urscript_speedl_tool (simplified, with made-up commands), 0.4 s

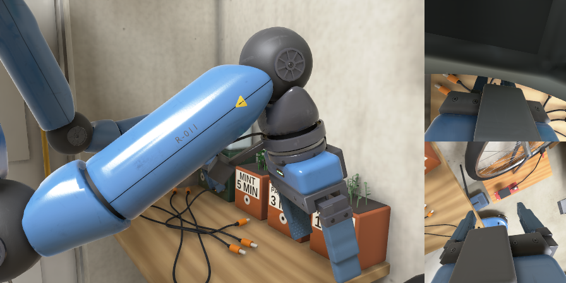R 130 213 413, 29 95 7, 24 0 -97, 94. L 12 347 1047, 33 93 20, 51 0 -86, 30. Base. Camera 396, 0 20 98, 100 0 0

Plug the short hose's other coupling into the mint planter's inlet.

right: speedl(in_tool([0.000, 0.000, 0.000, 0.00, 0.00, 0.00]), a=5)
right: rq_move(0)
left: speedl(in_tool([-0.028, 0.030, -0.076, -0.01, 0.02, -0.01]), a=5)
left: rq_move(173)
set_base([0.000, 0.000, 0.000])
